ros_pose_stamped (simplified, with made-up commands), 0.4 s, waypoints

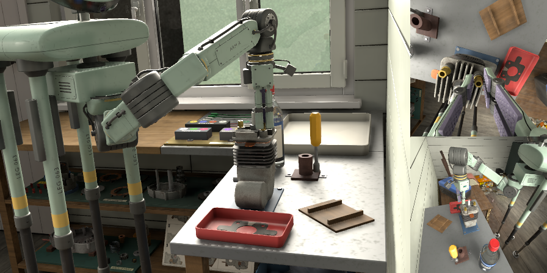R 588 202 233, 0 0 -100, 62 -78 0, 19. Base. Camera 1313 -813 536, -65 71 -26, 75 66 -8
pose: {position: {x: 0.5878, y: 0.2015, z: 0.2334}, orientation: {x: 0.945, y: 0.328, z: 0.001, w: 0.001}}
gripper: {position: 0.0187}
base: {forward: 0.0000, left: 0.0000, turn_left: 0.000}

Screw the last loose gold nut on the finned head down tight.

pose: {position: {x: 0.5880, y: 0.1990, z: 0.2341}, orientation: {x: 0.998, y: -0.055, z: 0.001, w: 0.002}}
gripper: {position: 0.0086}
base: {forward: -0.0001, left: 0.0000, turn_left: 0.000}
